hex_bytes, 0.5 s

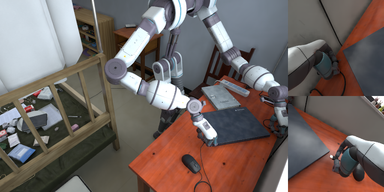R 347 880 626, 3 100 -1, 58 -2 -81, 2, tips 24 42 133, 28 72 136, 9 55 79. L 811 912 727, -1 100 -6, -20 6 98, 0, tips 25 -47 133, 28 -70 135, 8 -55 79. Base. Camera 1323, 0 64 77, 100 1 0

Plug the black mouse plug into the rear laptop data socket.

89267C8E37E47FAB56FFC8008008008008008008008008008037FC803800800800FFD800800800800800800800800800800800800
